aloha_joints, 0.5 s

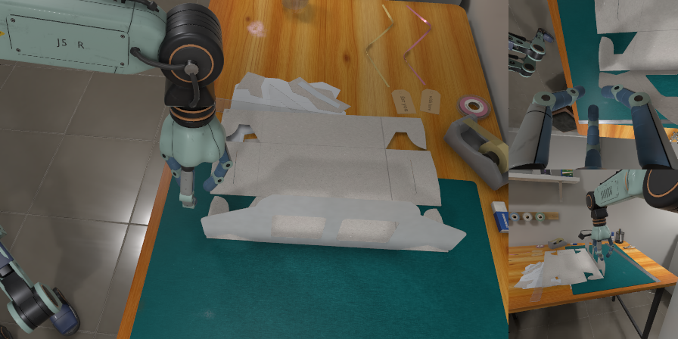R joints -53 46 51 -17 82 42, 397 478 144, 5 -15 -99, 97 25 1, 29, tips 0 -23 147, 19 11 146, -20 12 147. Torso joints 151. Camera 748 318 720, -45 36 -82, 63 78 0
[-0.929, 0.810, 0.884, -0.293, 1.431, 0.729, 0.21, 0.000, -0.023, 0.147, 0.019, 0.011, 0.146, -0.020, 0.012, 0.147, 0.151]

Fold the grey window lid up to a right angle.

[-0.950, 0.759, 0.855, -0.290, 1.518, 0.725, 0.20, 0.000, -0.023, 0.147, 0.019, 0.011, 0.146, -0.020, 0.012, 0.146, 0.151]
